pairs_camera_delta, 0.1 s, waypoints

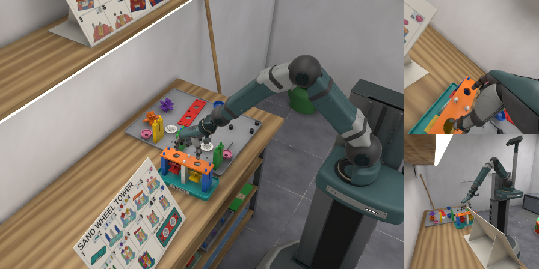R -58 69 1687, -9 80 59, -88 -34 32, 53, tips 15 0 125, 15 94 126, 6 43 74. Base. Camera 1332, 3 -75 -66

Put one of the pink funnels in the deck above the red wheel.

position x=+34 y=-30 z=+17 rotation rx=-0.6 ry=+0.2 rz=+0.3 grip=+1 thumb thumb_x=+0 thumb_y=-1 thumb_z=+0 index index_x=+0 index_y=+0 index_z=+0 middle middle_x=+0 middle_y=+0 middle_z=-1 | base forward=+0 left=+0 turn_left=+0.1
